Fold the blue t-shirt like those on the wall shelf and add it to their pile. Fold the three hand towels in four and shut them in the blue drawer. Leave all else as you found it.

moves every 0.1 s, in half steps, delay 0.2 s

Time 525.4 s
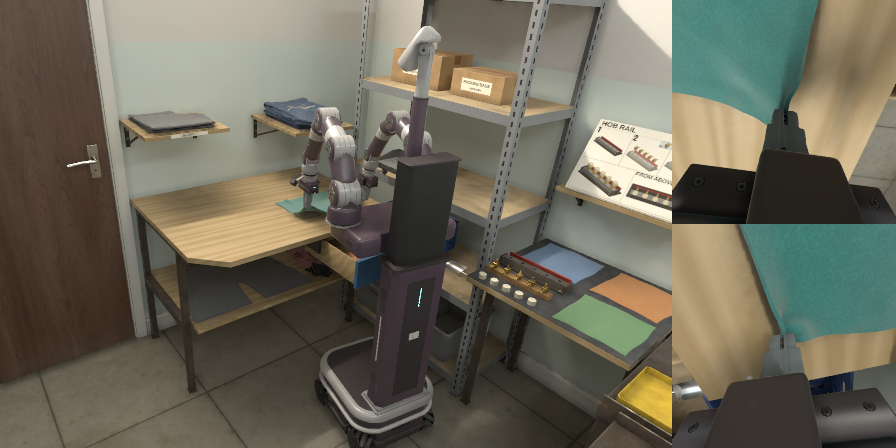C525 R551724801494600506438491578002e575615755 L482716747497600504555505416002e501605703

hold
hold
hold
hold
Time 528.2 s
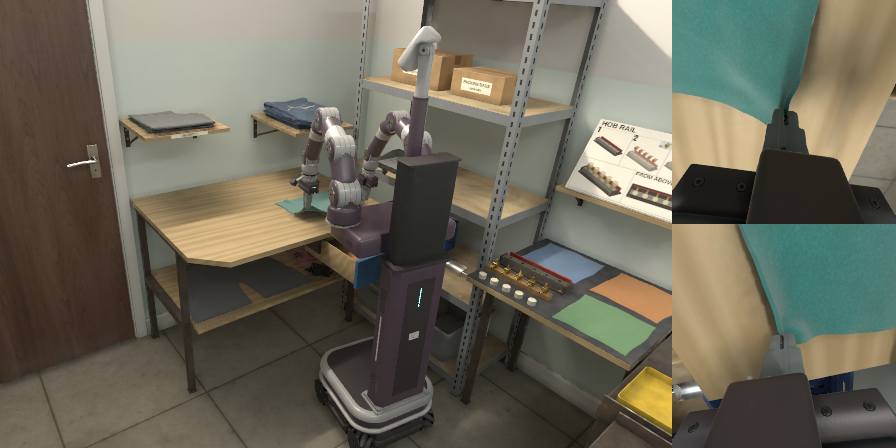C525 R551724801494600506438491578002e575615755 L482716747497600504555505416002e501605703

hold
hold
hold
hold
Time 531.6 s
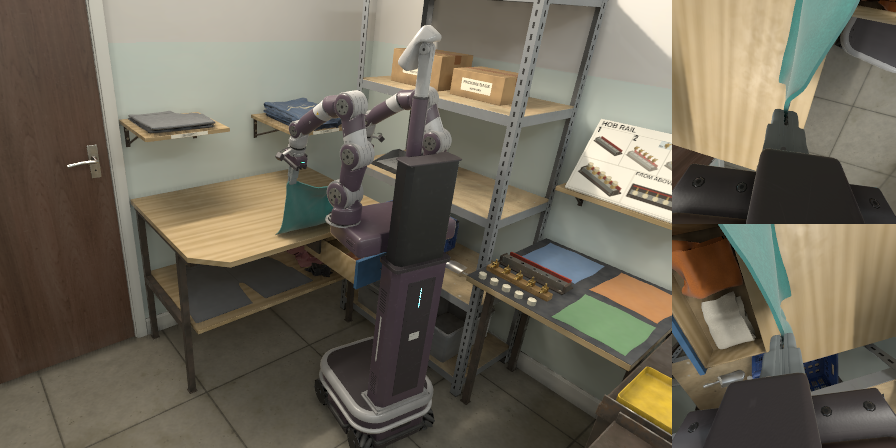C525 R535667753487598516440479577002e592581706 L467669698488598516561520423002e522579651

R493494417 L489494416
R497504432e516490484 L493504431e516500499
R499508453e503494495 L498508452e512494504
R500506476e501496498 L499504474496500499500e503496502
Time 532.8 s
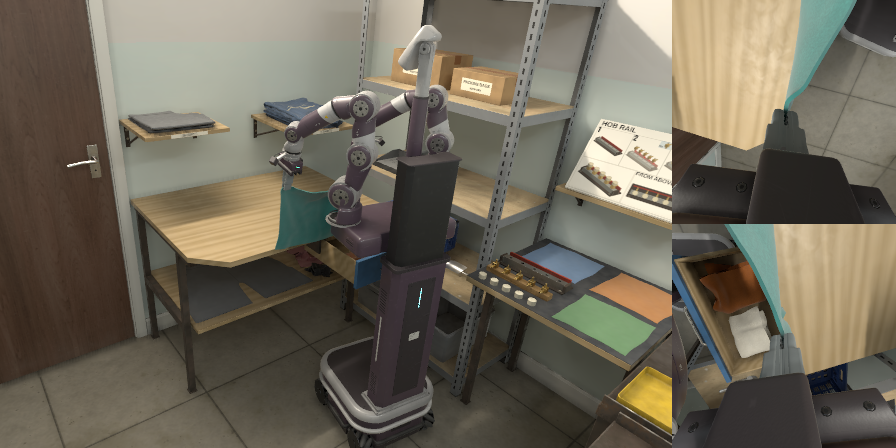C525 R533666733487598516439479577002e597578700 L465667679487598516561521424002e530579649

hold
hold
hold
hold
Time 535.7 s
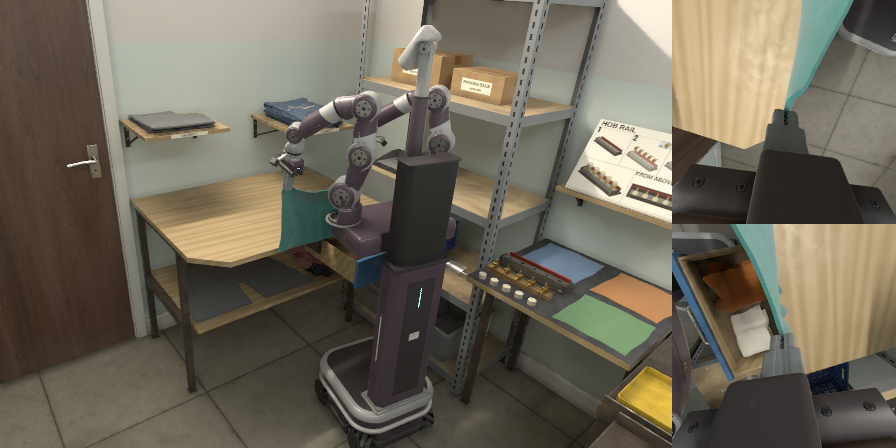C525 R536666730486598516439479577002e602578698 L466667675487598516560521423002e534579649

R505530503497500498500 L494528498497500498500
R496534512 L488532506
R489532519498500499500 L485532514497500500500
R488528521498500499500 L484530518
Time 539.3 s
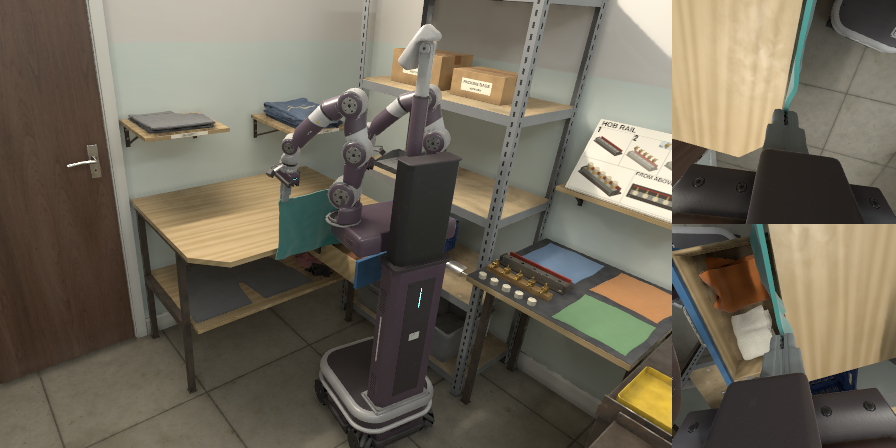C525 R536677734489599513439483577002e592579703 L463679676489598514561517422002e521578653

hold
hold
hold
hold
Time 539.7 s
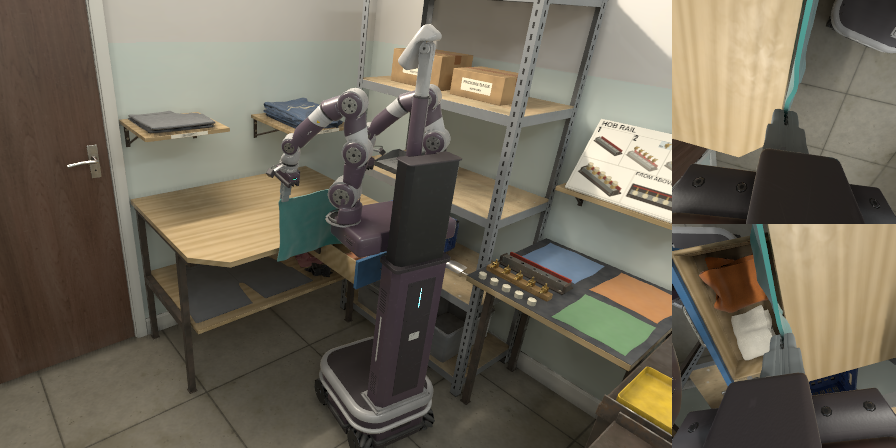C525 R536677734489599513439483577002e592579703 L463679676489598514561517422002e521578653

hold
hold
hold
hold
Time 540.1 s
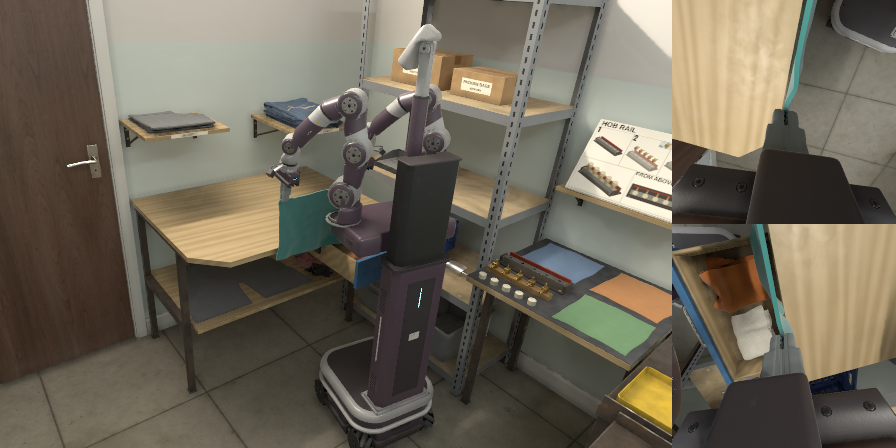C525 R536677734489599513439483577002e592579703 L463679676489598514561517422002e521578653

hold
hold
hold
hold
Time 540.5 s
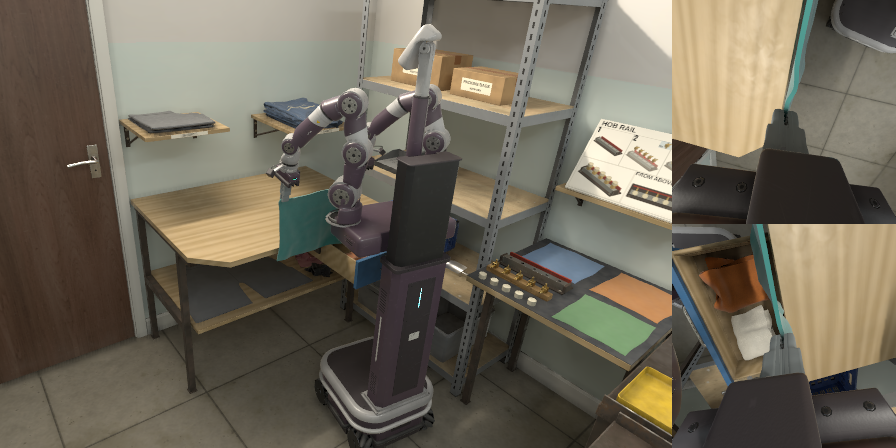C525 R536677734489599513439483577002e592579703 L463679676489598514561517422002e521578653

hold
hold
hold
hold
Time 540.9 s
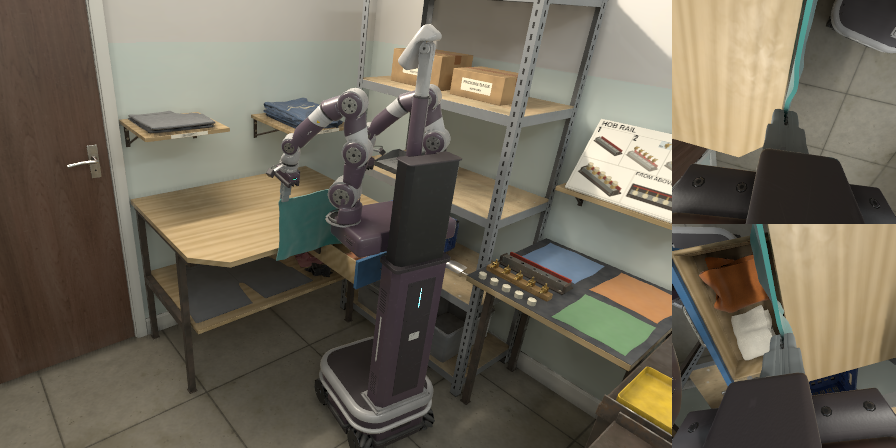C525 R536677734489599513439483577002e592579703 L463679676489598514561517422002e521578653

hold
hold
hold
hold
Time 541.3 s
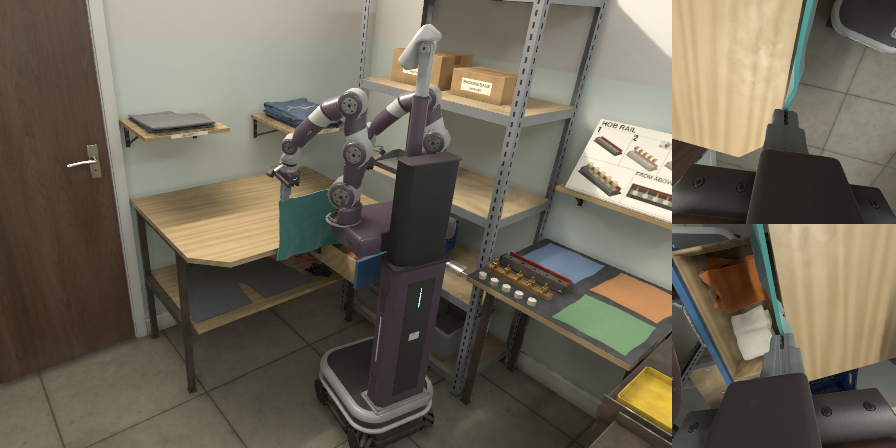C525 R536677734489599513439483577002e592579703 L463679676489598514561517422002e521578653

R492502511e495512504 L490500510e496512502
R483504524 L482502522
R475506539 L472506536498498499500
R468508548500500500500 L464508543
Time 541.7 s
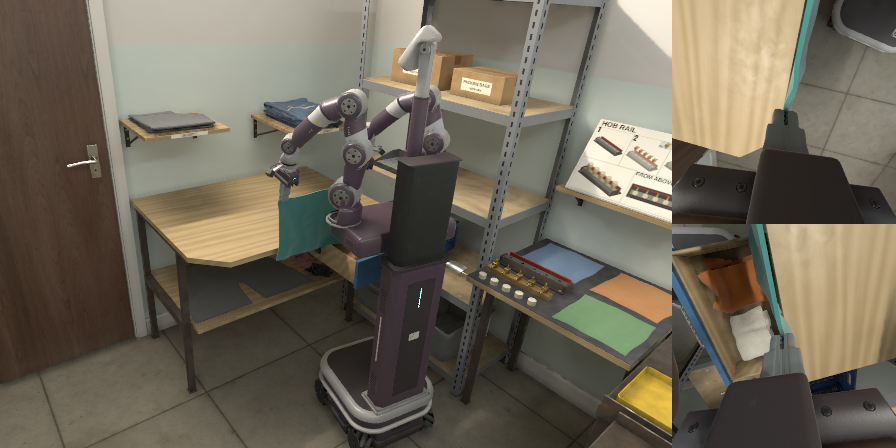C525 R534678736489599513439483577002e590580704 L461679678489599513561517422002e519579653

R466514552498500499500 L462512546
R464516550 L461514548500500500500
R468518548 L462518546
R469522547501500498500 L463522545500500500500
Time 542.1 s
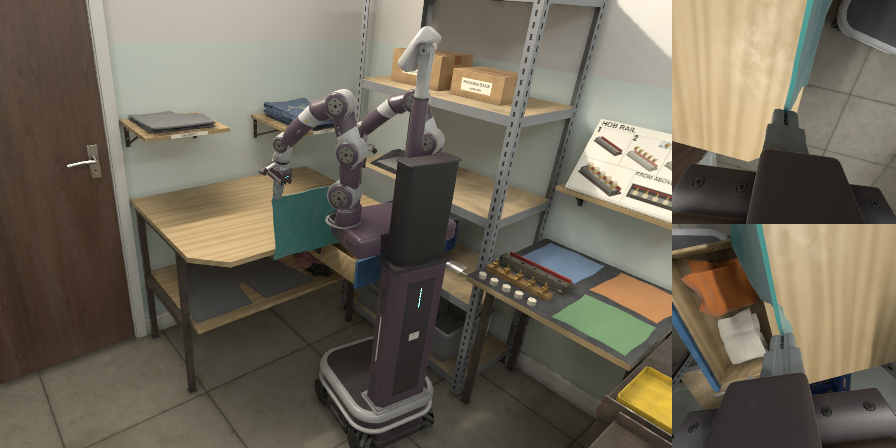C525 R527681746490599512439485578002e581583711 L453682688490599512561515423002e508580658

R467528546 L466526544
R466530544500500500500 L466528544500498500500
R467532546 L467530543
R469532544 L469530544
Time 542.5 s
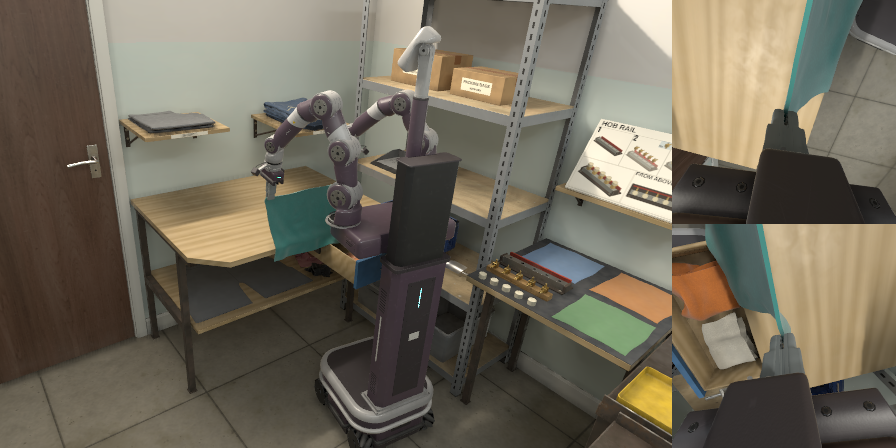C525 R519686756492599511438486578002e571589718 L445687697491599511562514423002e497584666

R470532542 L470530542
R471532541 L469530540
R471532541 L469530540
R470530542 L468530541
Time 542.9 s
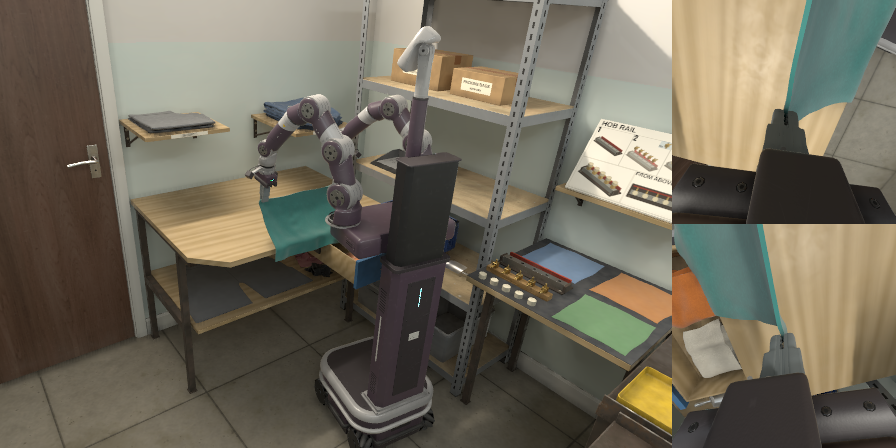C525 R512693765492599511438486578002e563596726 L438694706492599511562514423002e487590673

R469528544 L467526543
R467524546 L466524544
R467522546 L466520544
R469520544 L467518543
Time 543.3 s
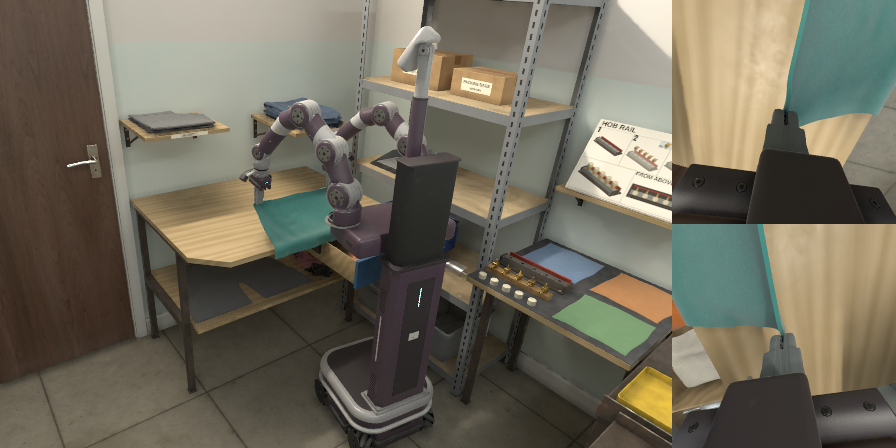C525 R505699774492599511439486578002e556604733 L431701715492599511562514423002e480596680

R474516536 L473514535
R484510523 L483508524
R495504511 L492502511
R500500503
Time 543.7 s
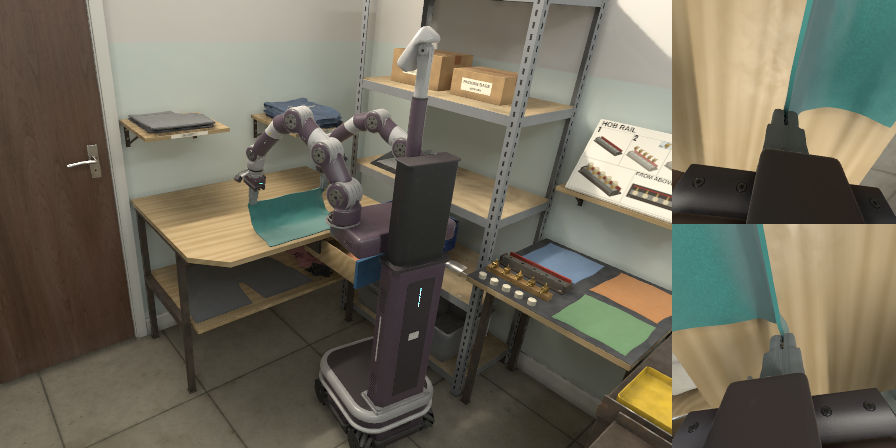C525 R499703781491599511439486578002e552612737 L425704723491599511562514423002e475602685

hold
hold
hold
hold
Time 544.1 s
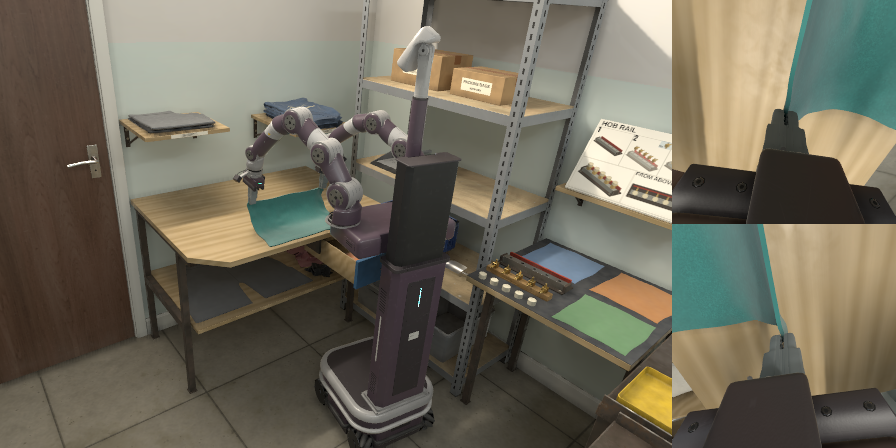C525 R498704782491599511439486578002e551613738 L425704723491599511562514423002e474603685

R504496501
L503496500
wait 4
R513498485498500499500 L512498487498500499500
R522500469497500498500 L524500470495500497500
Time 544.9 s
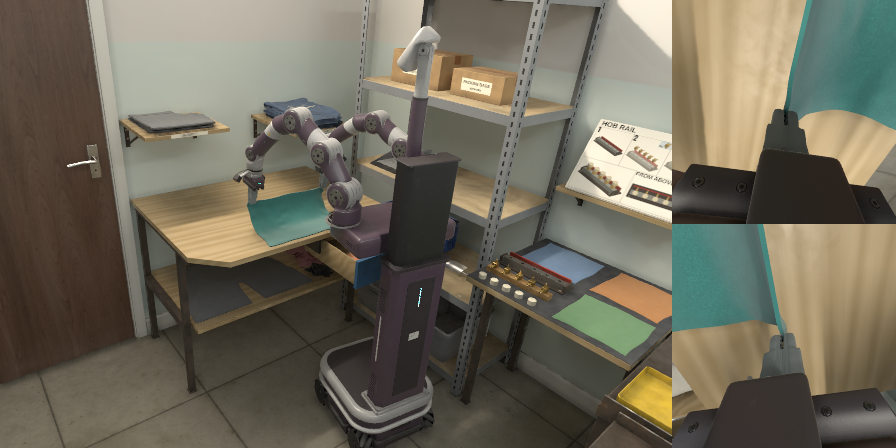C525 R499703782491599511439486578002e552612738 L425704723491599511562514423002e474603686

R534500453493500495500 L534500453492500497500
R539504442492500494500 L540502445492502497500
R541508439493500493500 L543508440492502494500
R541514439491500491500 L543514440490500493500
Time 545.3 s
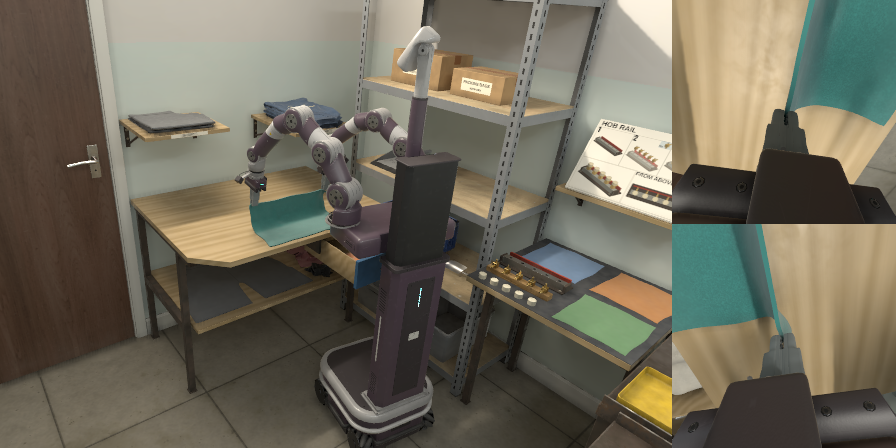C525 R503704775493599508438489578002e554607734 L429705717493599508562511422002e477599682

R540522440489500492500 L542522441489500492500
R539530442489500492500 L538530444489500492500
R538534446489500492500 L536534447489500492500
R536534450489500492500 L533534450489500492500
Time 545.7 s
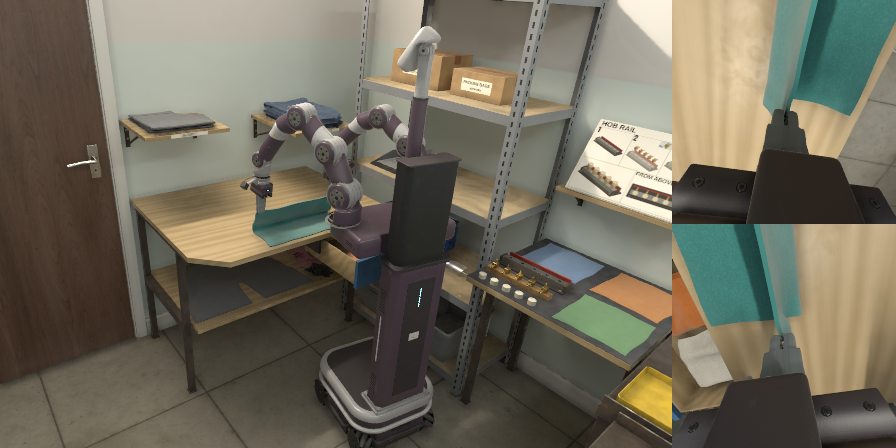C525 R511708763498600502438497578002e555605731 L438709704498600502562503421002e478598679

R533534454490500493500 L531534456490500493500
R530534462492500494500 L528534461492500494500
R526534467493500495500 L524532466492498497500
R524534470493500495500 L522532469492500497500
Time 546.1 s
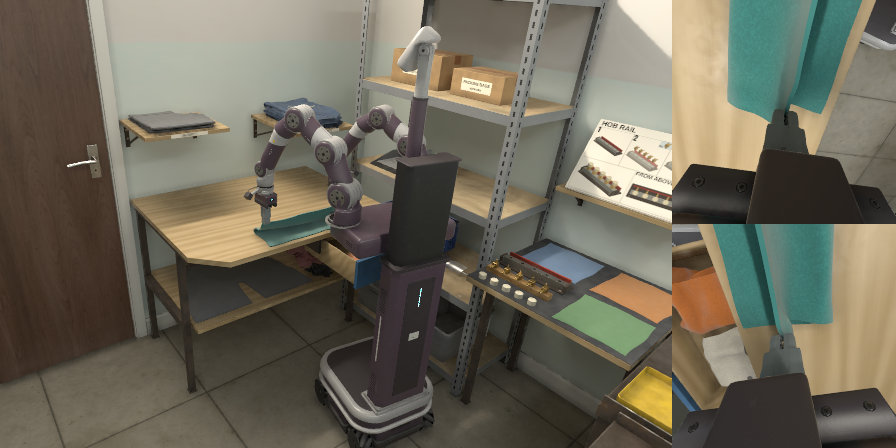C525 R518715753503600496438505578002e554606730 L445716695504600496562494421002e476600679

R521530474493500495500 L520530472493500495500
R519526477495500497500 L517528476495500497500
R517524480497500498500 L515524479495500497500
R516524482497500498500 L516522482
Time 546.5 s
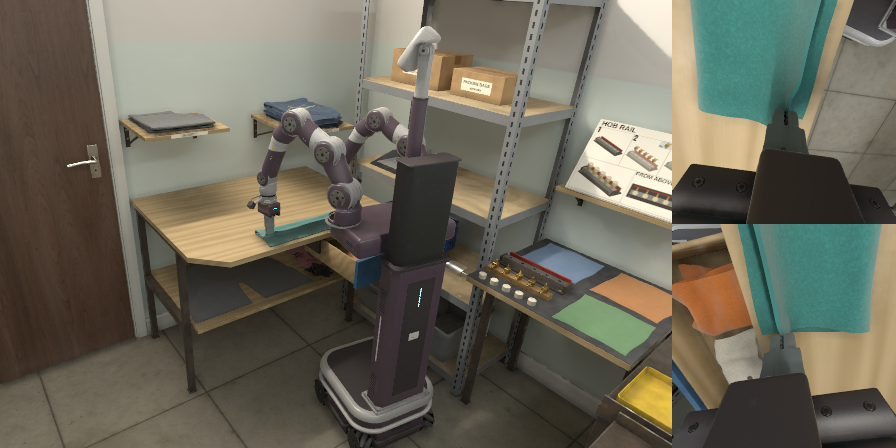C525 R522722747507599491438511578002e552609730 L449723689507599491562489422002e472604679

R512518487497500498500 L512516487496500499500
R509512491 L509510491
L505504496
R504500498
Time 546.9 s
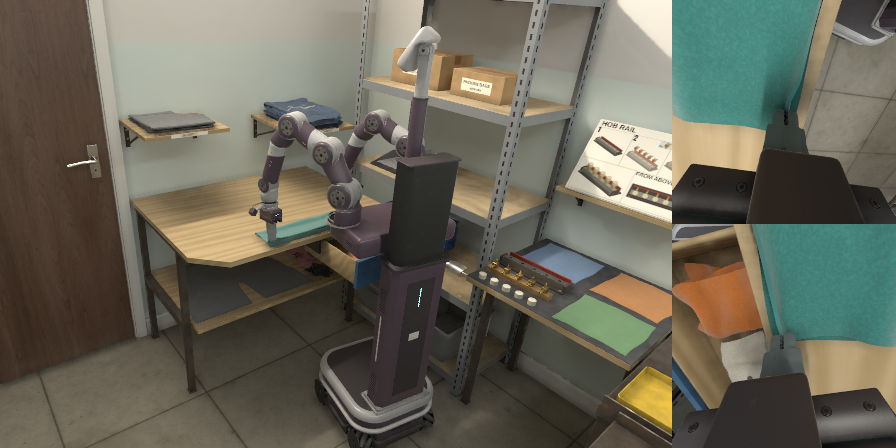C525 R525727744508599489439514578002e551611730 L451728685508599489561486422002e471606680

hold
R503498500498500499500
hold
hold
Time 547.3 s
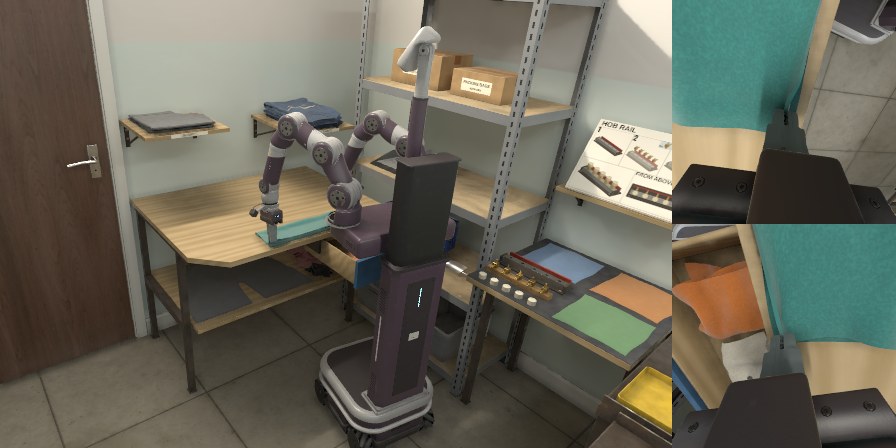C525 R525728743509599489439514578002e551611730 L452729685508599489561486422002e471606680

hold
R507500497500500500510 L503498495500500500510
R508500496500500500512 L505500493500500500511
R508500496 L506500495
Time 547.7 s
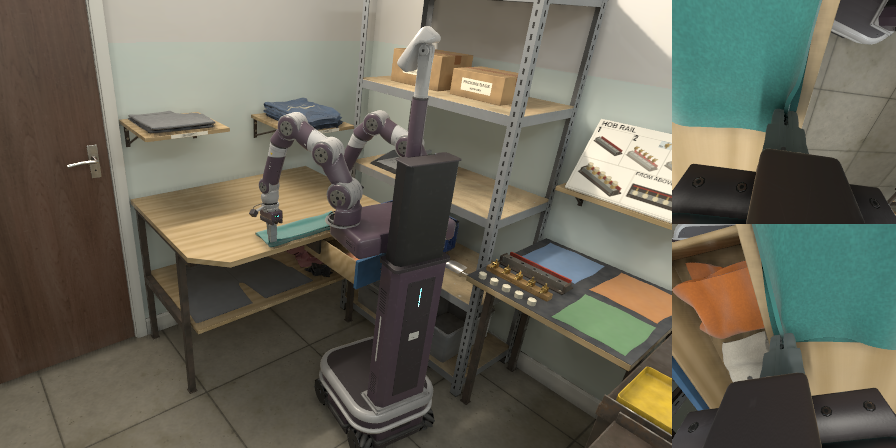C525 R525728743509599488439515578012e551611730 L452729685508599489561486422013e471606680

R508498496502500501506 L506498495500500500507
R510498497 L506498495
R508498496500500500506 L507498493500498500505
R508496496 L507496493
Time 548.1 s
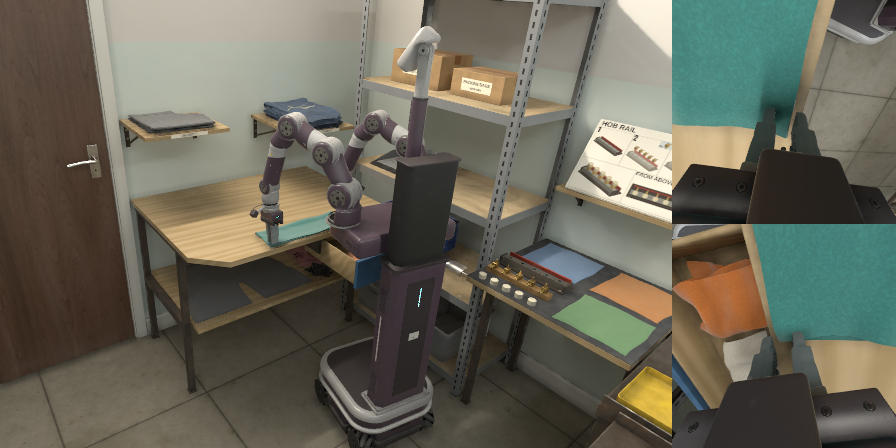C525 R527728742508599489439514578020e551610730 L452729684508599489561486422020e471606679

R507492497502500501500 L506490495
R508484499 L505482496502500501500
R510474500502500501500 L505472496502500501503
R512466501503502502500 L503466495503498502500
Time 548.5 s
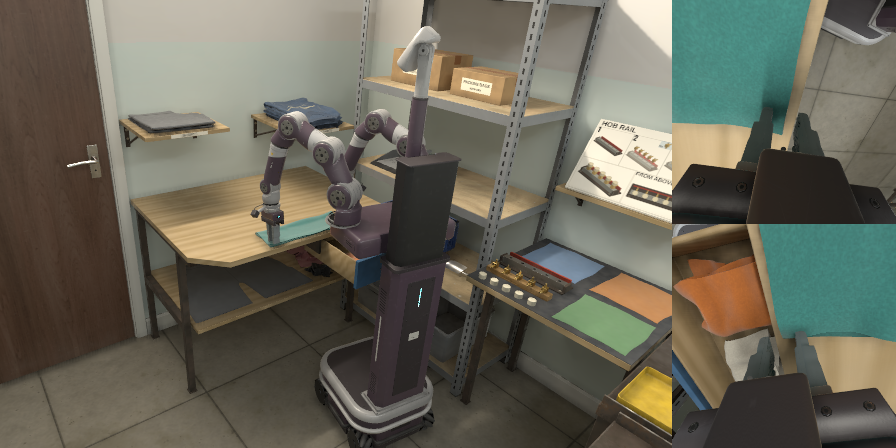C525 R528726742508599490439513578026e552609729 L453727683508599489562486423025e472605678

R512462504503506502504 L502464497503494502500
R513466512504512501500 L500468500503488502500
R518472520503520500500 L497476505500480503503
R520478527503528500500 L494484508500472503500
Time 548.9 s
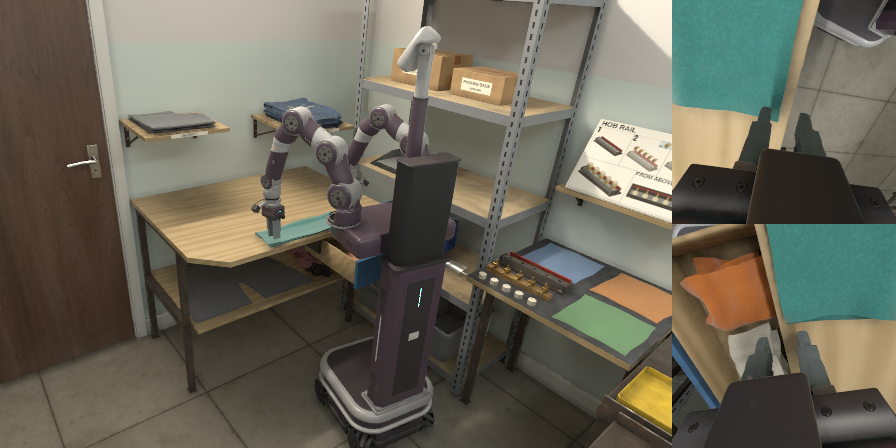C525 R530719743506599492442510581030e557603728 L453720683507599492565489425028e476599675

R521480530506534499504 L493488510500468503500
R522482531504536498500 L494490508499464504500
R524482532504536498500 L495490507499464504504
R526482533503534500500 L494490508502464504500
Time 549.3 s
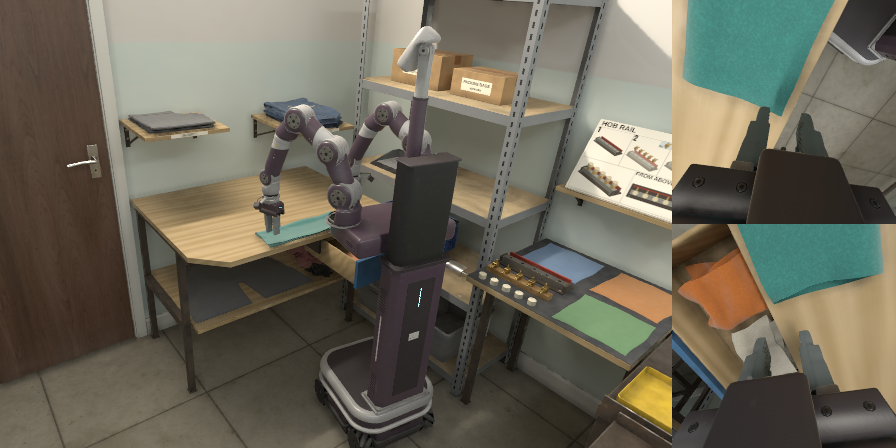C525 R534715749505600493462508592034e562600729 L452718684506600493581491442031e477598674

R526484533504536501504 L493490510502464504500
R524484532506536499500 L494490508499464504500
R524484532504536498500 L494492508499464504504
R524484532504536498500 L493492510500464503500
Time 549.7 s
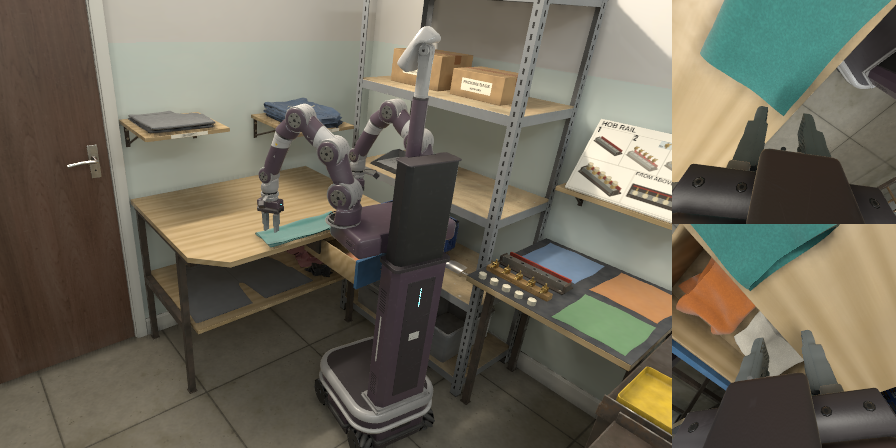C525 R539712756504600495488506599038e567598732 L450716686505600494594493466035e478598674

R524484532504536498504 L493494510500464503500
R524488532504536498500 L494496508500464503500
R524490532503536500500 L494500508500464503503
R524492532501536498500 L496502509499464502500
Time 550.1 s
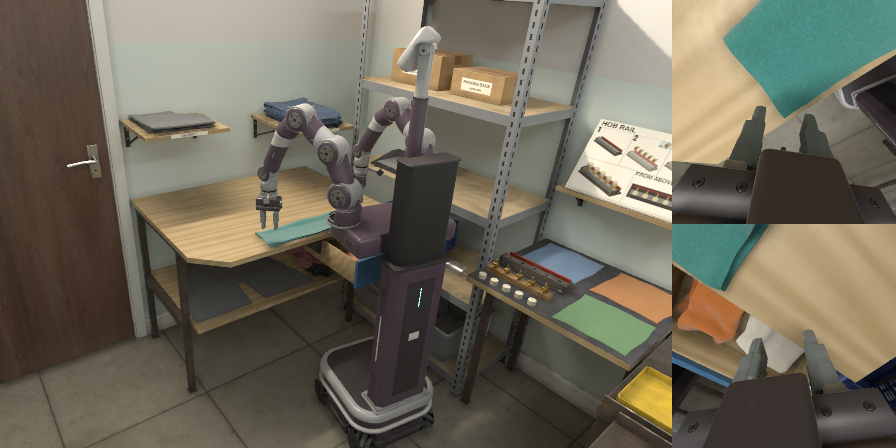C525 R543709763503600496514503599042e570597734 L448715688504600496600496491039e478598675

R522494531501536498503 L496502509499466502500
R522496531501536498500 L496502509499464502500
R522494531501534498500 L496504509499464502503
R524494532502536497500 L494504508499464502500
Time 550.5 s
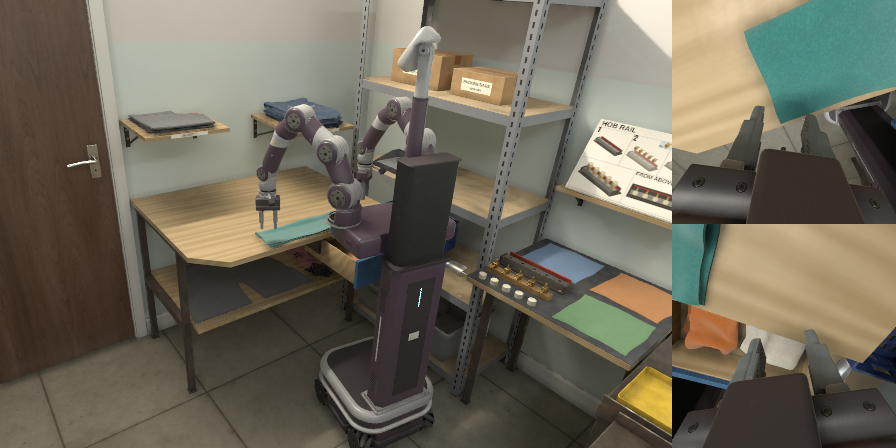C525 R548708770503600496540503592045e573597737 L447716690504600496598497518042e477599676

R522494531502536497503 L494504508500464503500
R522496531501536498500 L496504509500466503500
R522494531503536500500 L496504509499466502503
R522494531503536500500 L496504509499464502500
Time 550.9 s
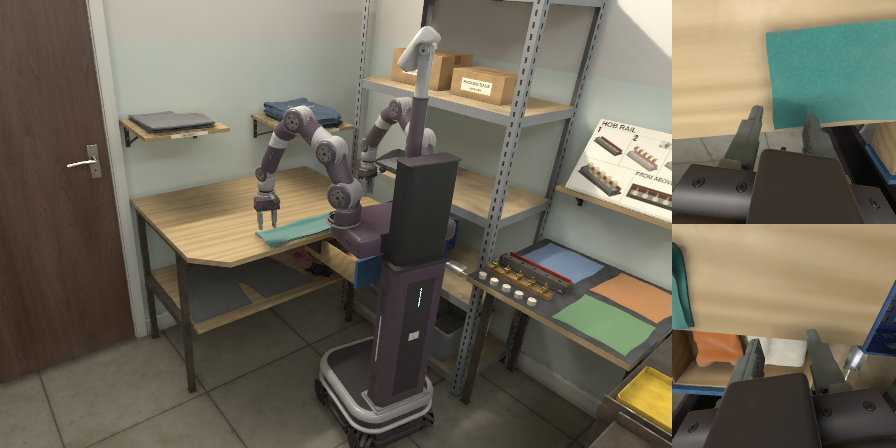C525 R552707777503600496563501578048e575598740 L445718692504600496590498543045e475600677

R522494528501532498500 L496504509499466502500
R514496518501520498500 L497502505499478502500
R507498505501508498503
hold
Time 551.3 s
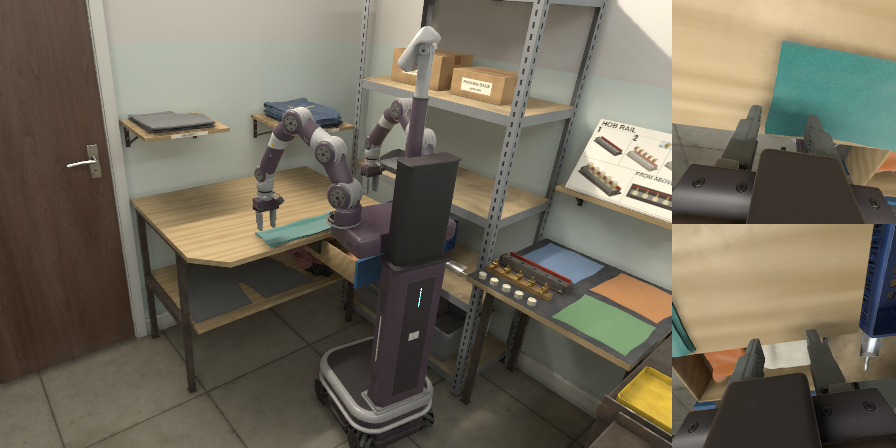C525 R556706783503600496578500562048e578599743 L444719694504600495578500562048e474602679

hold
hold
L503498500
hold
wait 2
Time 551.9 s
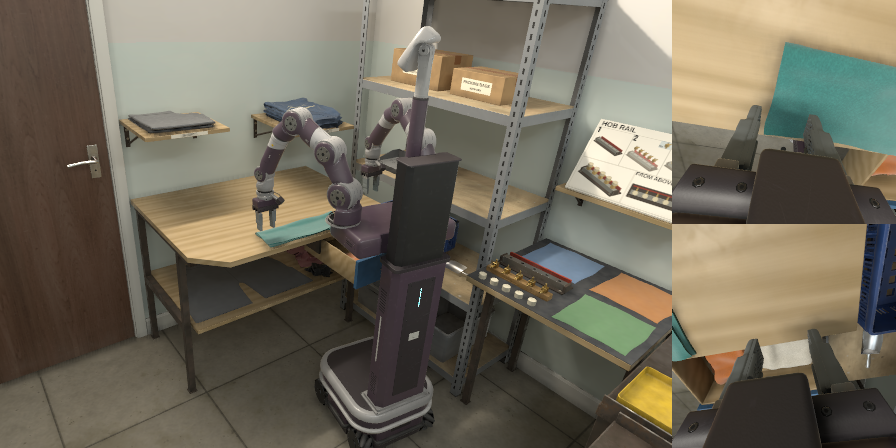C525 R556706783504600496579499562051e578599743 L444719694504600495578500562048e474602679

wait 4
L500520500511500495500
L498542499520500490500
L497550498520500490500
L497546498516500492500
L500536500
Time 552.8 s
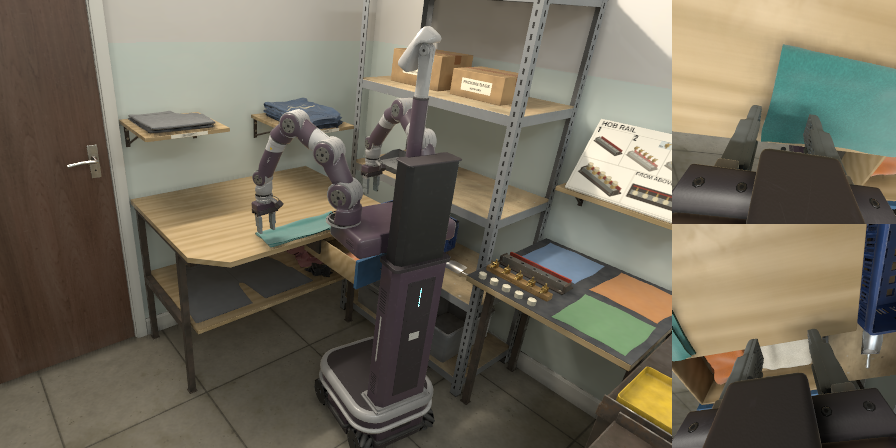C525 R556706783504600496579500562051e578599743 L444725694509600504578491562048e469607677

L503526500506500499495
L504514501503500500500
L505506503503500500494
R501500498 L507504505502500497500
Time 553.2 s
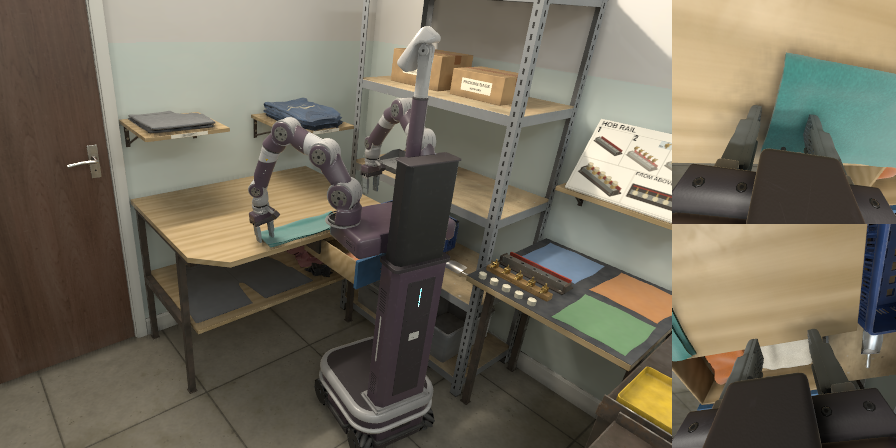C525 R556706783504600496579500562051e578599743 L443732694512599510578485561043e465612677

L508504506503500495490
L510504507505500493490
L510502507507500493495
L511504505509500491500
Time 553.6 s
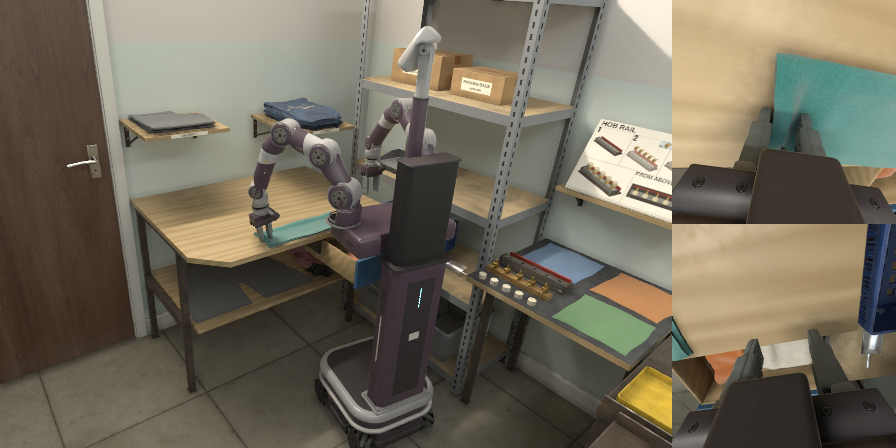C525 R556706783504600496578499562051e577599743 L444732695514598511577482561028e464612677

L513504507507500490490
L513504507506500492500
L516504509506500492490
L516504509506500492490
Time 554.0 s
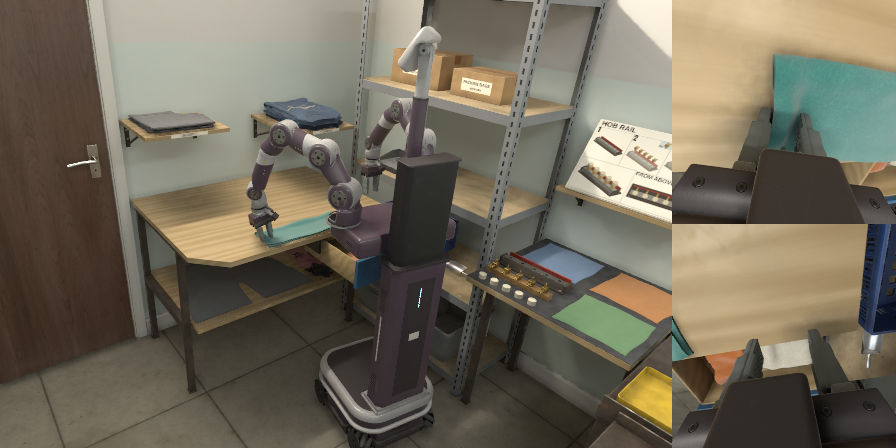C525 R556706782504600496578499562051e577599743 L445732696518597515576476560029e463613676

L511502508506500495490
hold
L506500502501500498494
L506498502501500498494
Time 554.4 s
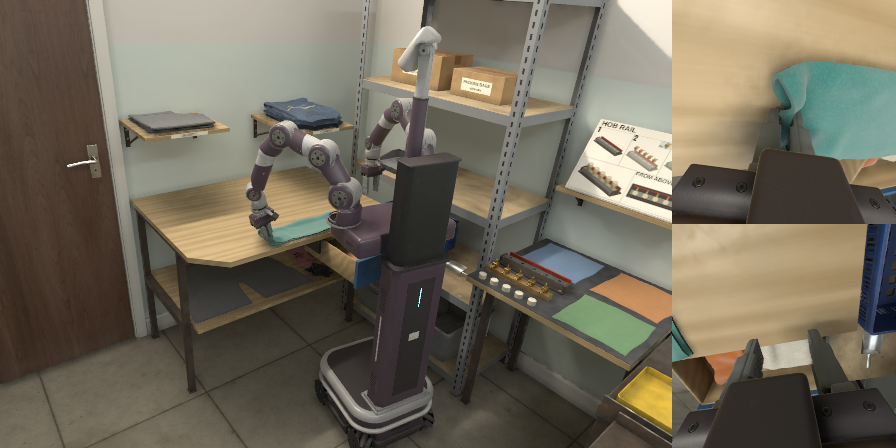C525 R556706783504600496579500562051e577599743 L447732697522596518575471559012e463614676

L506500502501500498495
L504498501500500500495
L504496501499500502500
L508486503495500507500
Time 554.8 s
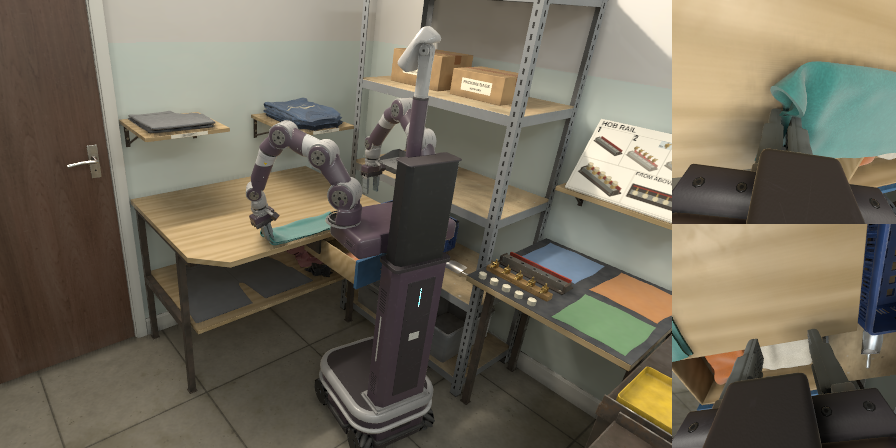C525 R556706783504600496579499562051e577599743 L447732698523596519575470559008e463614676

L509474504491500513500
L511462505488500516500
L511460505488500516500
L508472503492500511500
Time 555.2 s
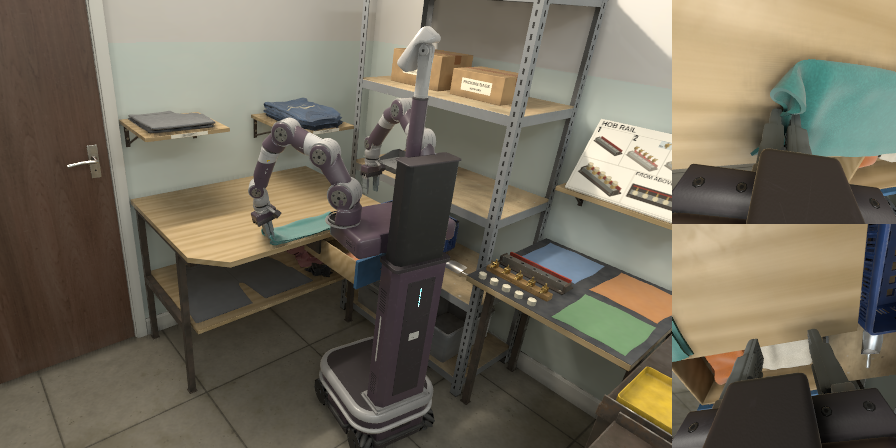C525 R556706783504600496579499562051e577599743 L448728698517598514577478560007e468608677

hold
hold
L501500498
hold
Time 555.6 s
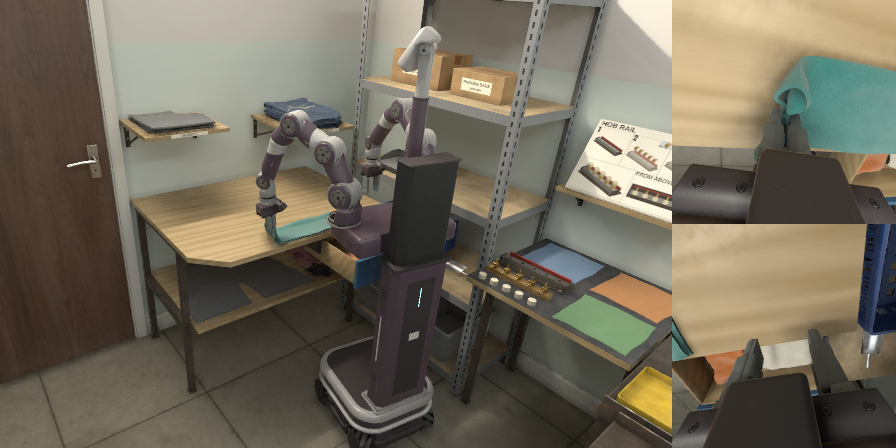C525 R556706783504600496579500562051e577599743 L449723699510599509578486561007e472604678

hold
L504498498
L504498498498500499500
hold
L501498498500500500500
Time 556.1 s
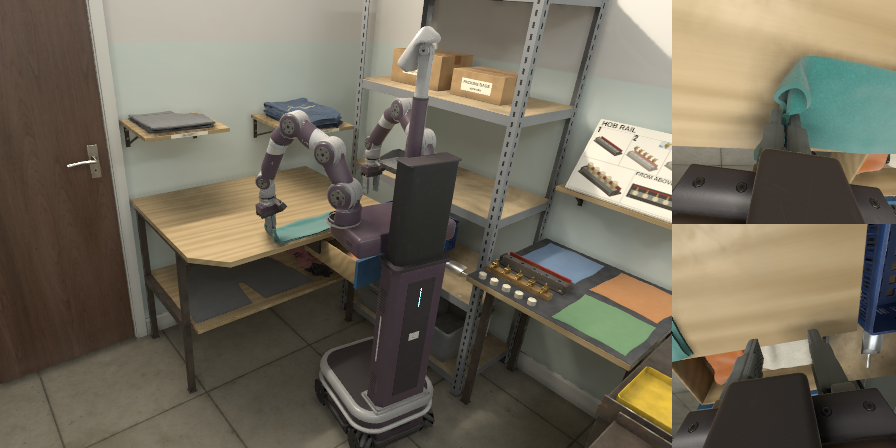C525 R556706783504600496579500562051e577599743 L449724699511599509578486561007e472605678

hold
hold
hold
L509486504499500502500
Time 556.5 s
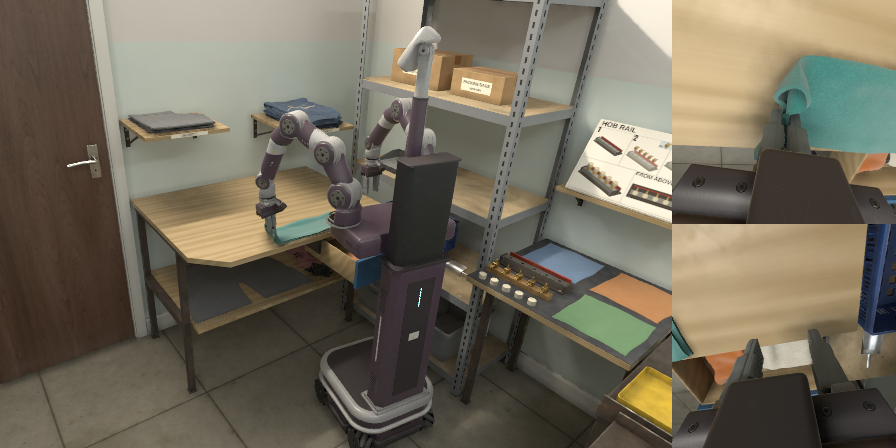C525 R556706783504600496579499562051e577599743 L449724699511599509578486561007e472605678

L517474510498500503500
L526458516497500505500
L532450520497500505500
L537446524497500505500
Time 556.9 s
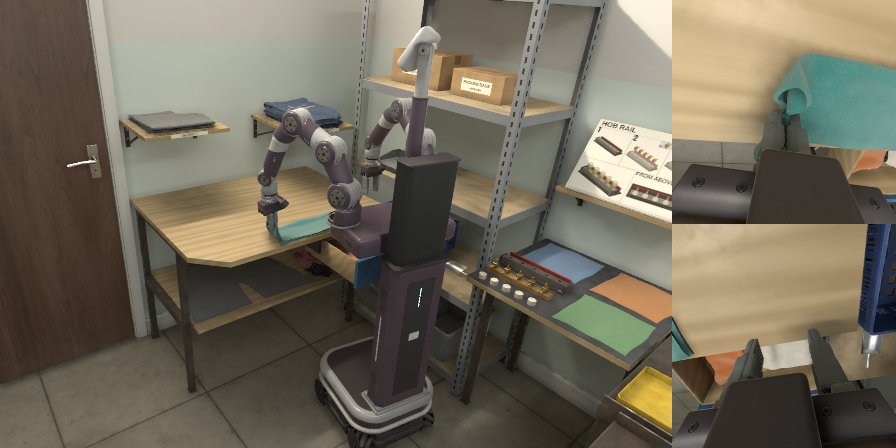C525 R556706783504600496579499562051e577599743 L452719701509599507578489562007e477601679

L540446526495500507500
L543448529495500507500
L546448533495500507500
L549454535494500505500
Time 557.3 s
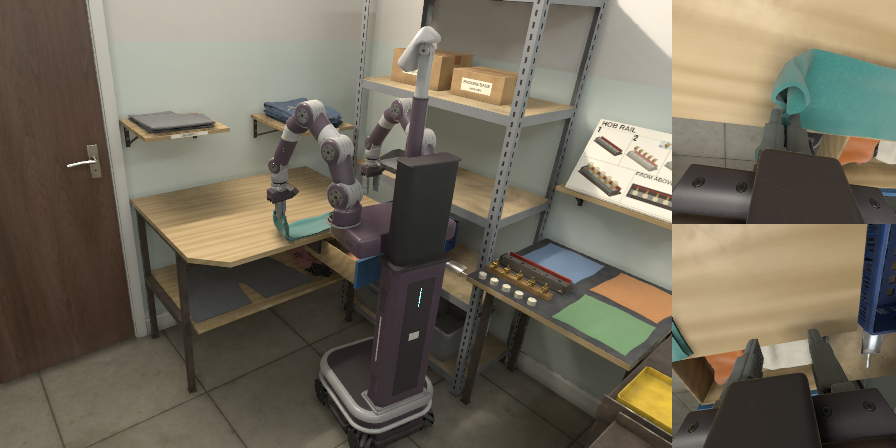C525 R556706783504600496579499562051e577599743 L460708707504600504578495562007e489593679

L550458536494500505500
L554464538495500507500
L557472541495500507500
L560480543495500507500
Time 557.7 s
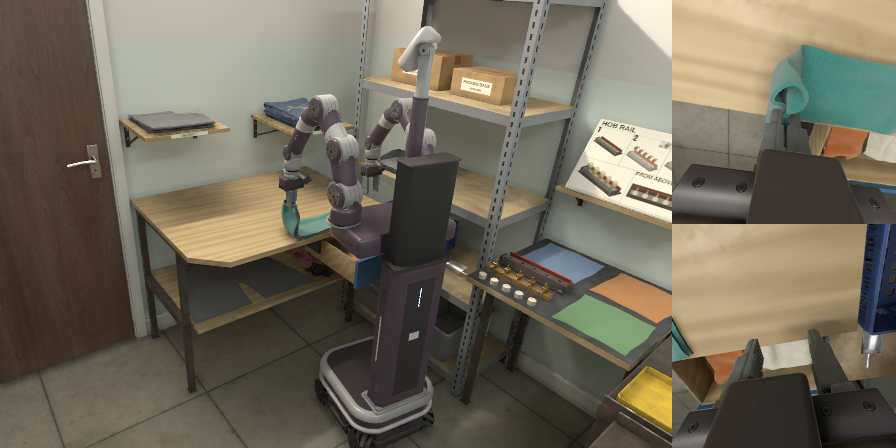C525 R556706783504600496579499562051e577599743 L470699714498600499578502562006e499588679

L559488545495500504500
L559498545495500504500
L559510542494500505500
L559520542495500507500
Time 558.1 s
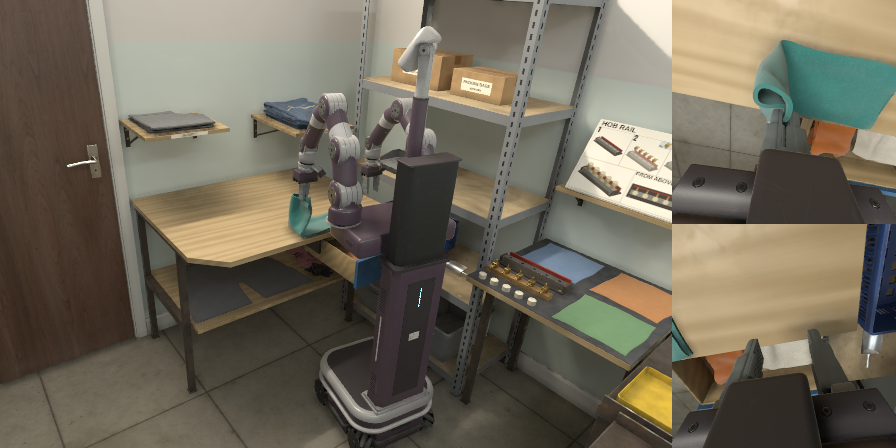C525 R556706783504600496579499562051e577599743 L482696724493600495578508562005e506588683

L557526543497500505500
L554530541497500505500
L550536536495502507500
L546540533495502507500
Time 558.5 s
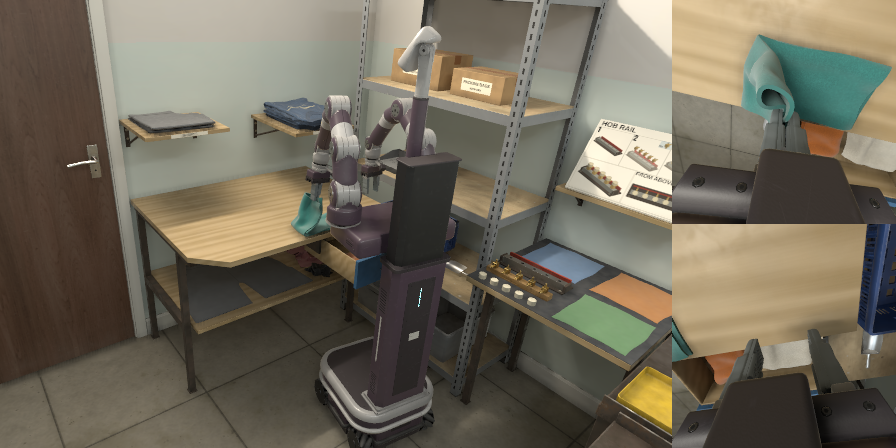C525 R556706783504600496579500562051e577599743 L493702733488599491577515562005e511592693

L542542530497500505500
L539542528498500503500
L536544526498500503500
L531542522498500503500
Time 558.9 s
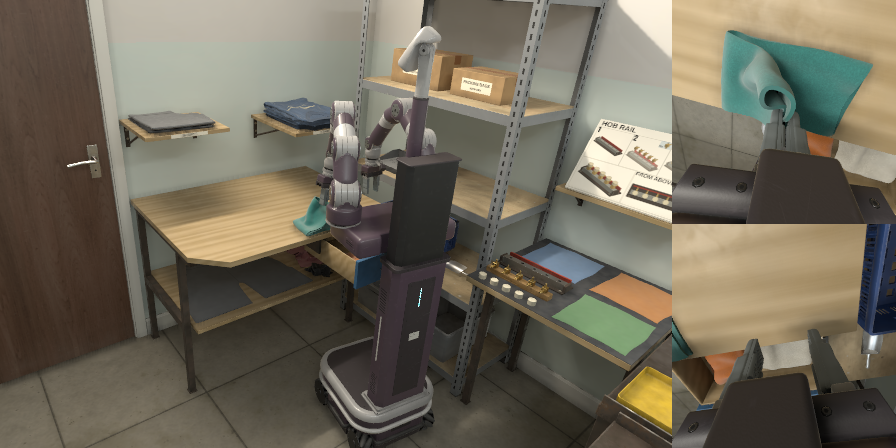C525 R556706783504600496579500562051e577599743 L502710740484598488577520561005e516599703

L528538520498500503500
L524534517498500503500
L521532515
L518532513500500503500
